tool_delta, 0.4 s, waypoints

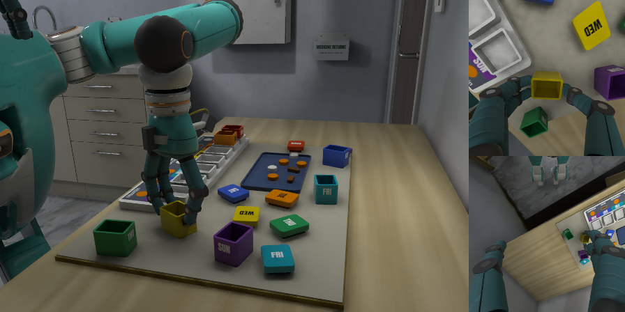R -320 3 468, 0 100 0, 68 0 73, 126, tips 0 -75 146, 12 74 147, -12 74 147. L -92 264 525, 0 100 0, 69 0 -72, 42, tips 0 29 145, 12 -29 147, -12 -29 147. Base. Camera 310, -1 33 94, 100 3 0

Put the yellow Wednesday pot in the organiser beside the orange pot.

L515488464499500496485t500482494i500514496m500514496
